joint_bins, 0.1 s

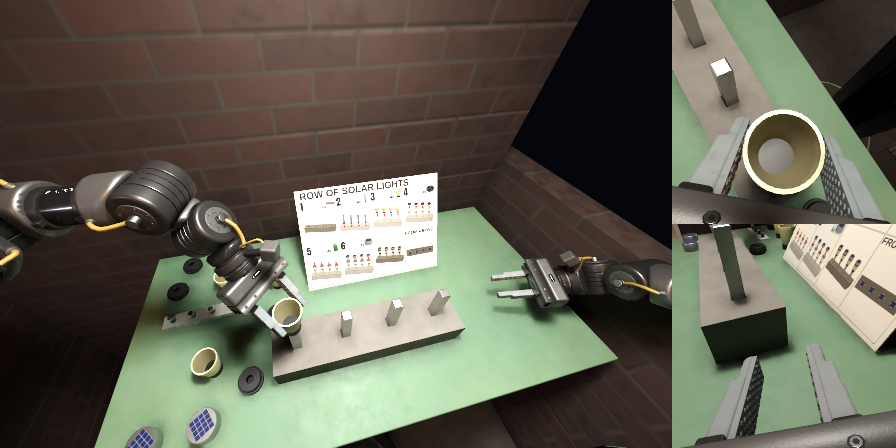R joints 69 71 -111 74 -13 71 -151, 451 -432 103, 9 94 -32, 99 -4 15, 35. L joints 87 39 -85 133 -57 17 70, 328 81 229, -32 -56 -77, -87 50 0, 54. Torso joints 703. Base. Camera 131 -2 663, 70 -1 -71, -2 -100 0

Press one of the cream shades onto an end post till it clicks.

128 128 128 128 128 128 128 81 127 128 127 128 128 127 127 101 128 128 128 128
